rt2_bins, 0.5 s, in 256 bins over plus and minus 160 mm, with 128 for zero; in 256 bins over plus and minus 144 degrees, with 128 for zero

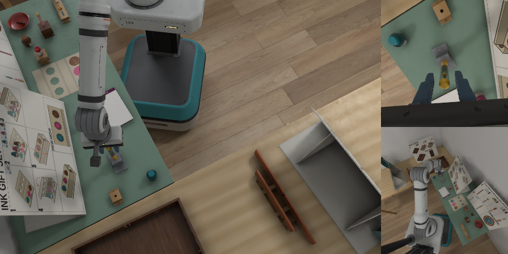R 680 1 133, 0 0 -100, 22 -97 0, 36. Base. Camera 1018 297 1206, -38 -5 -92, -13 99 0

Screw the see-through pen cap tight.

0 98 128 191 128 116 128 74 128 128 128
